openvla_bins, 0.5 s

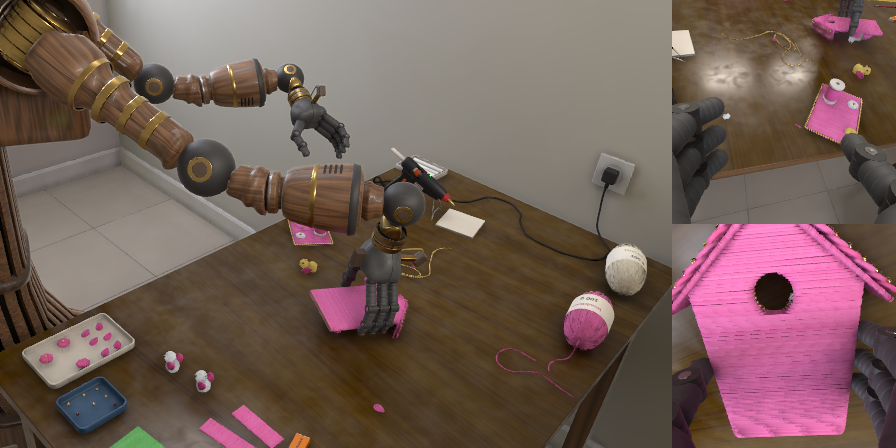R 46 152 1221, -29 80 53, 38 60 -70, 107, tips 0 -64 146, 23 60 147, 0 60 147, -23 60 147. L -30 -186 1591, 39 84 -38, -83 14 -54, 90, tips 0 54 145, 23 -53 147, 0 -53 147, -23 -53 147. Camera 814, 9 -84 -53

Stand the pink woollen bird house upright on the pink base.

132 106 118 133 141 111 182 128 128 128 128 127 129 128 127 129 128 126 128 128 128 128 128 128 128 183 128 128 128 128 128 128 128 128 128 128 128 128
